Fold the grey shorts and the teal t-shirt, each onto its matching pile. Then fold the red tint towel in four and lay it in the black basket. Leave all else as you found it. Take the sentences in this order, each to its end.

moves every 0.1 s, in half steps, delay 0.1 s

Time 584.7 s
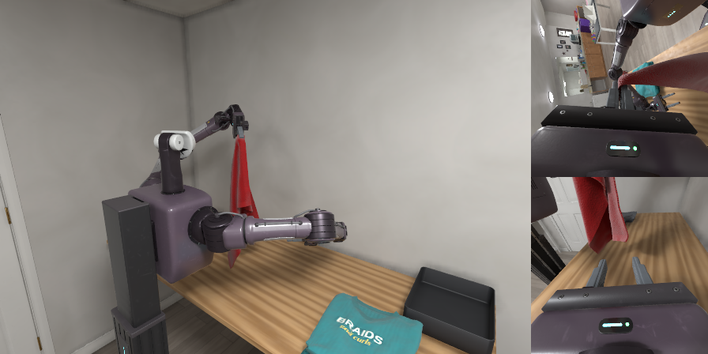C514 R526639537411526538539500592046e540585442 L475529543521547414488588545003e384547579

hold
hold
hold
hold
hold
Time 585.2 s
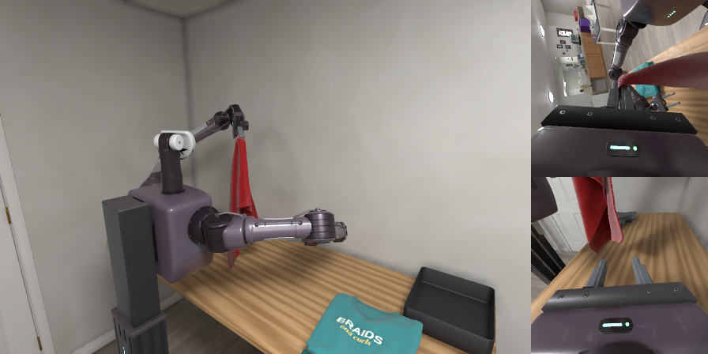C514 R526639537411526538539500592046e540585442 L475529543521547414488588545003e384547579

hold
hold
hold
hold
hold
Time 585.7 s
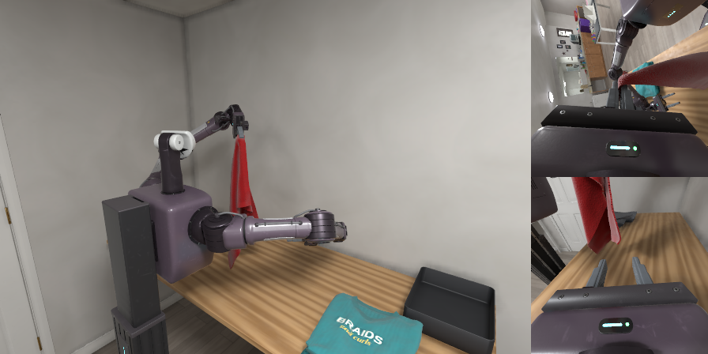C514 R526639537411526538539500592046e540585442 L475529543521547414488588546003e384547579

hold
hold
hold
hold
hold
hold
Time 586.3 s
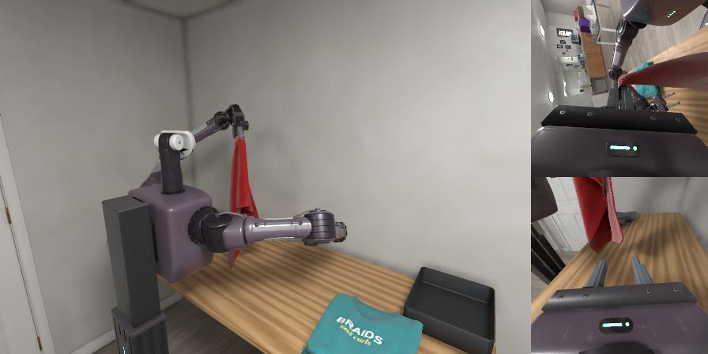C514 R526639537411526538539500592046e540585442 L475529543521547414488588546003e384547579

hold
hold
hold
hold
hold
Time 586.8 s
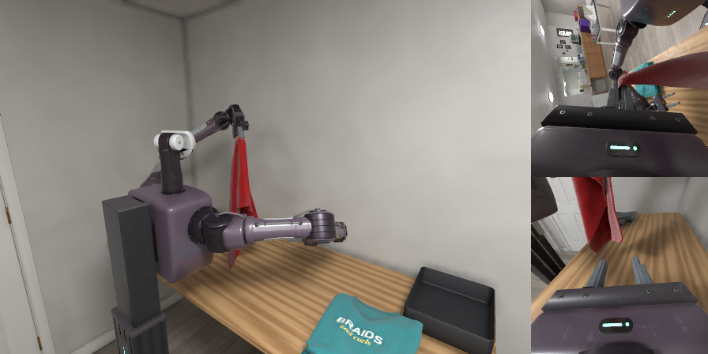C514 R526639537411526538539500592046e540585442 L475529543521547414488588546003e384547579

R490498502
R481500506501498503500
R474500512501496503500
R467500517501496503500
R464498518503496504500
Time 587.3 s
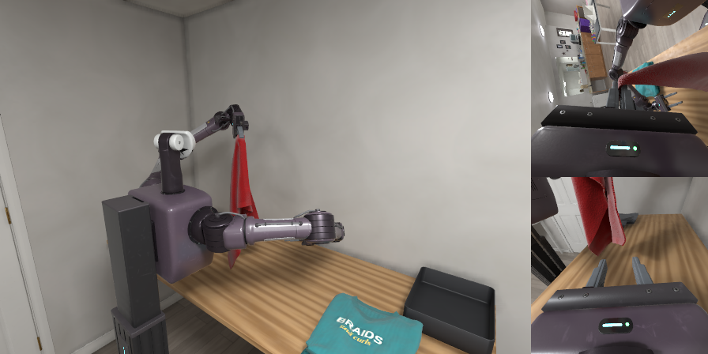C514 R522639539410525536537500593046e540586443 L475529543521547414488588546003e384547579

R465500516503496504500
R465500516501496503500
R465500516501496503500
R465500516501496503500
R465502516501496503500
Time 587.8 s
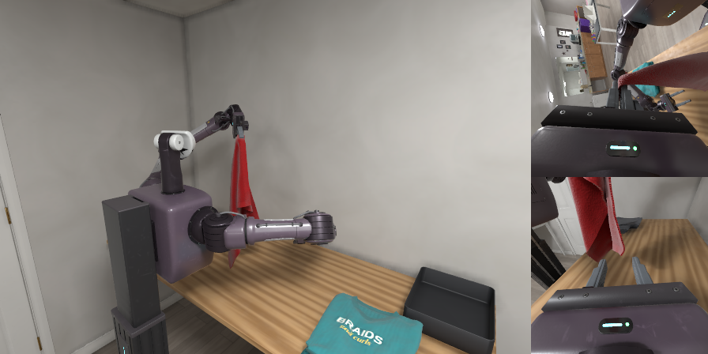C514 R513640544408521533533500594046e540588446 L475529543521547414488588546003e384547579

R463502515
R464502513501498503500
R465502512
R465504512502500501500
R463504511
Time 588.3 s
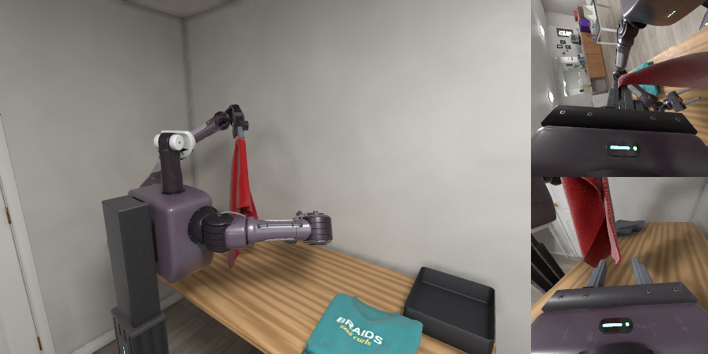C514 R503641548407519531531500595046e540590450 L475529543521547414488588545003e384547579

R463506511
R463506511
R464506509
R470504505
R480502504
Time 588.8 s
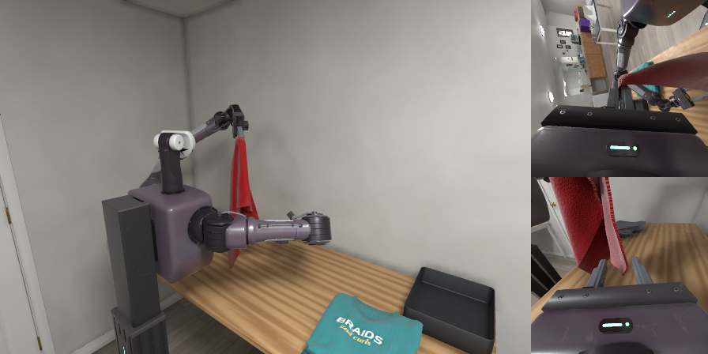C514 R494643551407519531531500595046e539592452 L474529543521547414488588545003e384547579

R488500501
hold
hold
hold
hold
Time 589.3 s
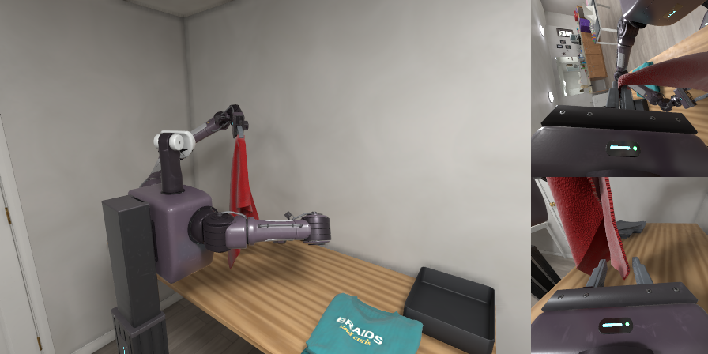C514 R492643551407519531531500595046e539592453 L474529543521547414488588545003e384547579

R498500499
hold
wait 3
R499498502500500500460
R500498504500500500460
R499498502500500500460
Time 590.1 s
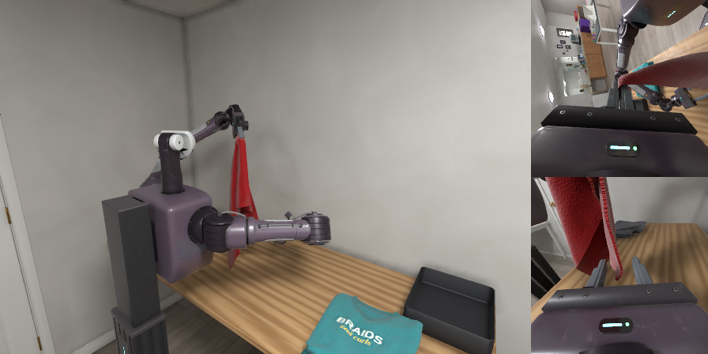C514 R492644551407519531532500595046e539592453 L474529543521547414488588545003e384547579

hold
R499498497501500498460
hold
hold
hold
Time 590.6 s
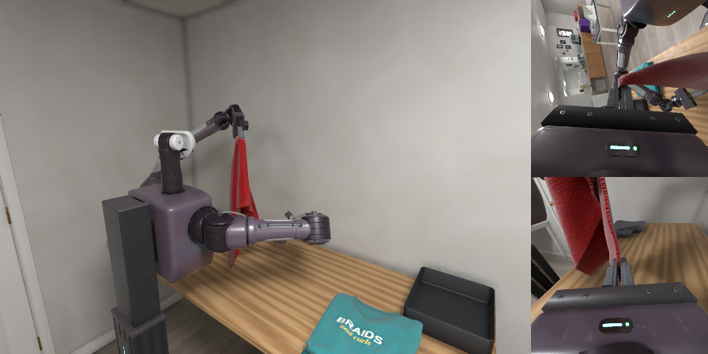C514 R492643552407519531531500595004e539592454 L474529543521547414488588545003e384547579

hold
hold
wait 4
R503496495499500497500 L493504505500494500500
R512494490497502492500 L491508513502488501500
R520492483496506487500 L487510522504482502500
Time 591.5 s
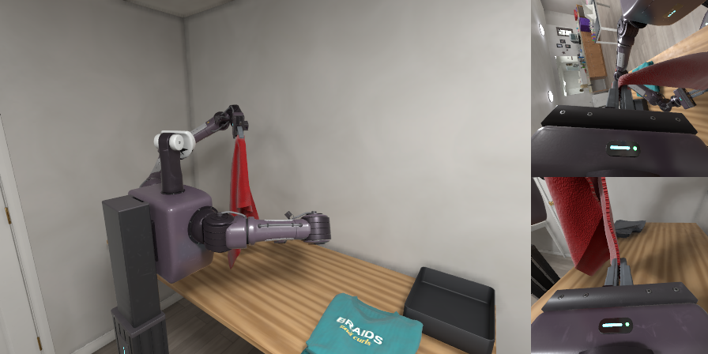C514 R493643552407520531532500595003e539591453 L474530544522547415487588545003e382547579

R526490479496508485500 L484512528504476500500
R527488478495508484500 L482514531504472500500
R529490479496508482500 L481516533505472503500
R531490478496508482500 L483516534505472503500
R531490478496508482500 L485516535505472503500
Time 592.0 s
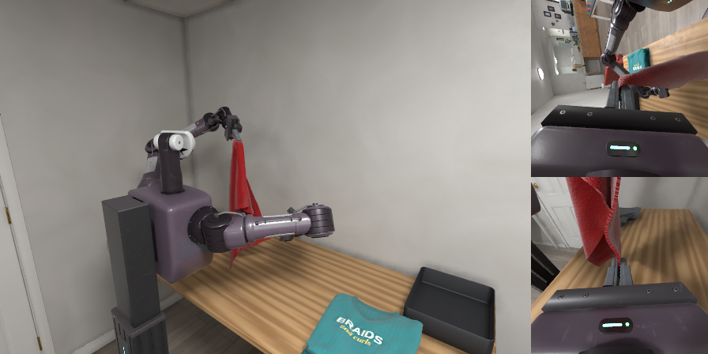C514 R500641547413534536538498592003e539581446 L470534552540550423476586544003e368545576

R531490478496506482500 L486516533504472504500
R530490477495508484500e496484478 L484516532504472504500
R529488479495508484500e496490476 L484516532505472503500
R529488479496508482500e496492478 L484516532505472503500
R526486479496508482500e495492479 L485518530504472504500
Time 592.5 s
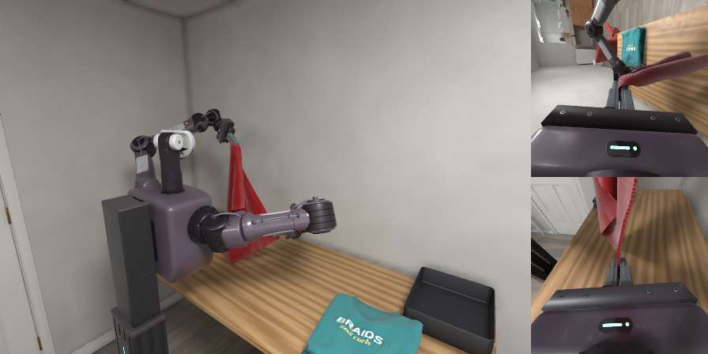C514 R509638541423549540544496590003e538574438 L467539562558554439462584539003e354542569

R525486481496508482500e495490479 L487520530504472504500
R527484482496508482500e496492482 L487520530504472504500e477500484
R525482481494508481500e496494482 L486520529504474506500e484506496
R524480483494508481500 L486522529503474508500e490506502
R523478485496508482500 L486526529503474508500e494508504
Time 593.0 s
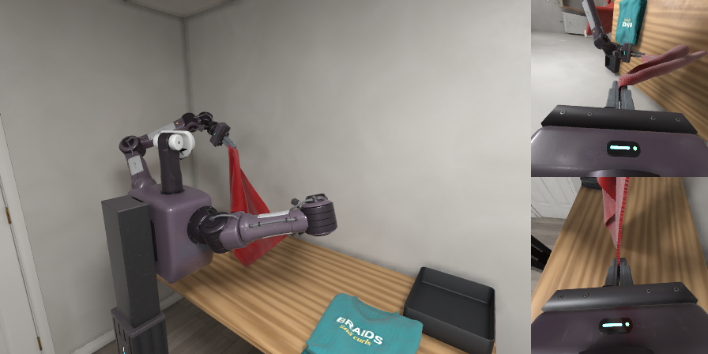C514 R516635536434562543549492587003e537572430 L463544570569558456451582531003e346542564

R524476483496508482500 L484526528502472510500e494508504
R524474483495508484500 L484526528502472510500e496508503
R521472484495508484500 L484528528503474508500e496506503
R521472484496508482500 L485528526503474508500e498506504
R521470484496510482500 L485528526502472510500e500504504
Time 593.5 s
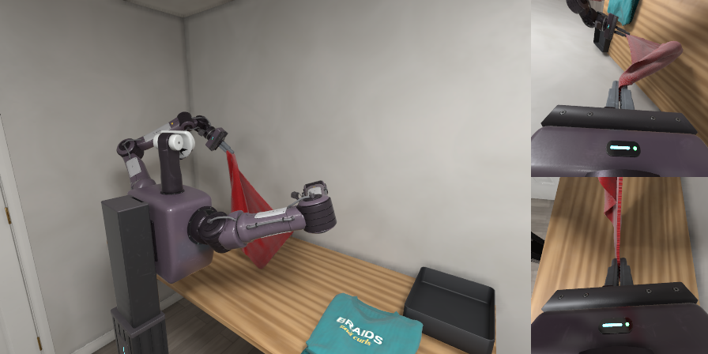C514 R524628532450575544554487583003e534567426 L459552579573565477438576517003e342545564

R521470486496510482500 L487530525502472510500e502504505
R521470486496508482500e495488497 L488530523502474510500e504506509
R518470487496508482500e498494499 L488530523502474510500e506506510
R517470488496508482500e497490501 L492530521503472508500e508506511
R517470488496508482500 L493530519502472510500e510504512
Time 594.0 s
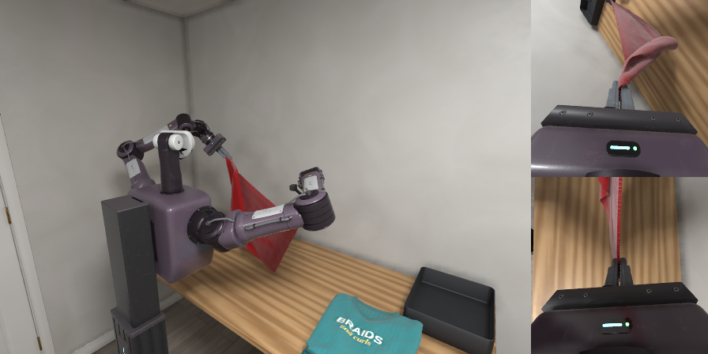C514 R530620528468584544558481579003e533564423 L456561587570571497429570501003e342548566

R514470489496508482500 L494530517500472509500e516502513
R513472491496508482500 L496528513497474510500e518502513
R513472493495508484500 L496530513497474510500e521498513
R513472493495508484500 L497532514495474511500
R513472493497508483500 L498532513495474511500
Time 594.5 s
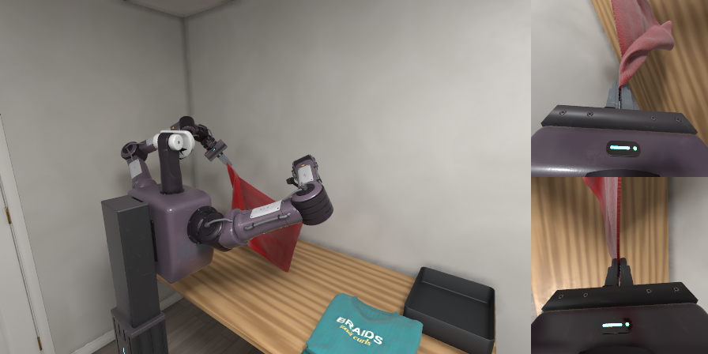C514 R534613526484589542560475576003e530559423 L455569591563577512425564484003e345549569

R511472492497508483500 L497532510496474509500
R511472492495508484500e486470511 L497532510496474509500
R510470494495508484500e485468513 L497532510496474509500
R511470496497508483500e487474512 L496532512496474509500
R512470495497508483500 L496534512495474511500
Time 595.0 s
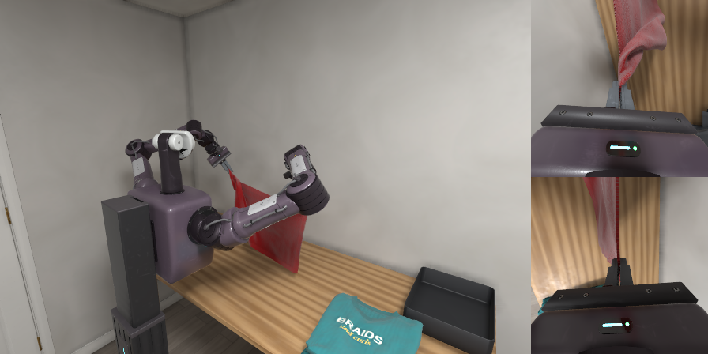C514 R538605524503592538561468572003e527552424 L455579595550583524427555460003e350546570

R511472492495508484500 L499534511495474511500e531478496
R510470494495508484500 L498532508496474509500e530478495
R510470494497508483500 L496530509496472509500e532482498
R510470494497506483500 L495532511496474509500
R508478493496506487500 L496526507496480507500
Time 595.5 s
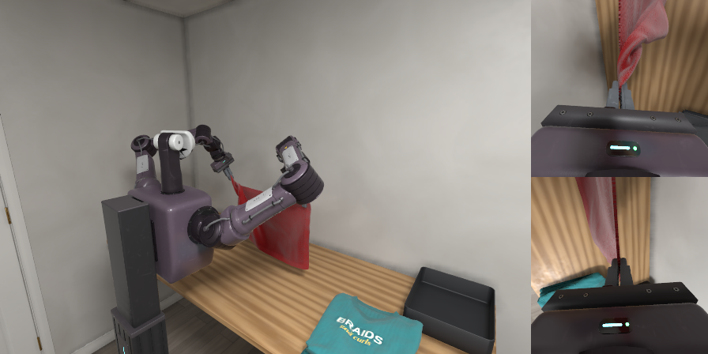C514 R542597523520592534561461569003e524546426 L455589599535589530435546440003e358541569

R504482496498504490500 L497518505497486505500
R502490496498502495500 L496506503498492504500
hold
hold
hold
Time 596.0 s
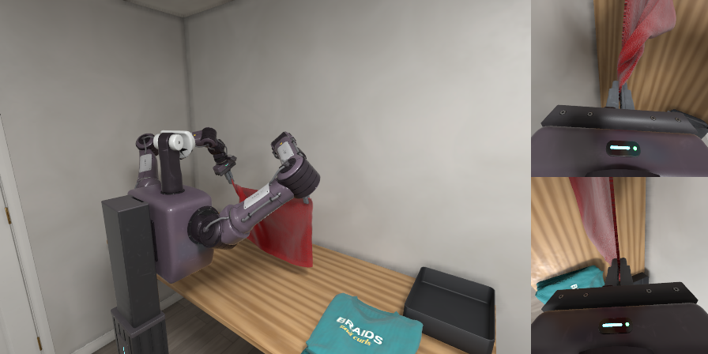C514 R543593523527591531560458568003e522543428 L455593600528591531440542432003e362540570

L498500499
L498500499
hold
hold
hold
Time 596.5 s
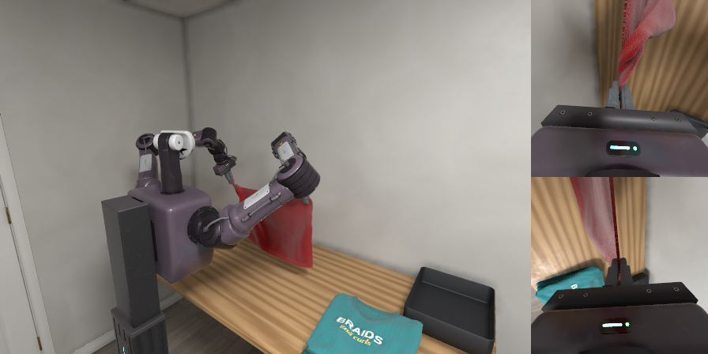C514 R543593523527591531560458568003e522543428 L455593600528591531440542432003e362540570

hold
hold
hold
hold
hold
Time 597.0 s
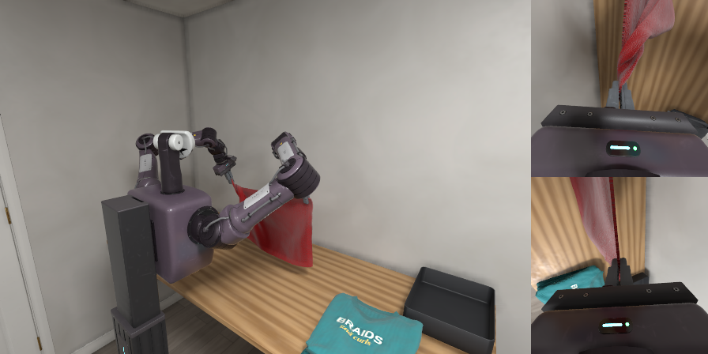C514 R543593523527591531560458568003e522543428 L455593600528591531440542432003e362540570

hold
R500488504504500497500 L501508498497498496500
R498476513505500494500 L506520496491496491500
R496462522508500493500 L513534497487494485500
R495452529509500491500 L515542496484492479500
